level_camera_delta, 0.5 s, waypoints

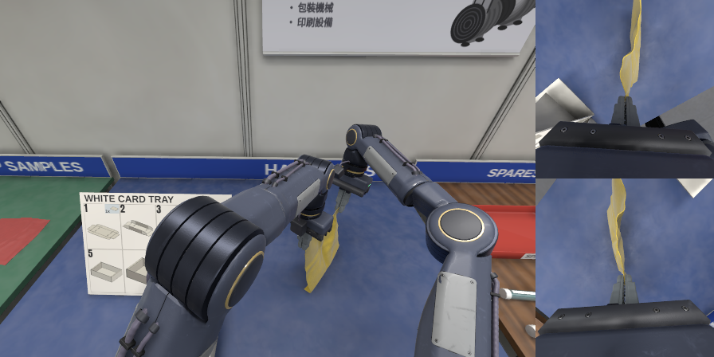R 219 529 550, -14 98 -15, -75 0 67, 2. L 93 524 410, 0 100 0, 75 0 -67, 1. Base. Camera 1511, 0 61 80, 100 0 0

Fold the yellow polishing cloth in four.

R500475500500500500498 L500474500500500500499 B500500500
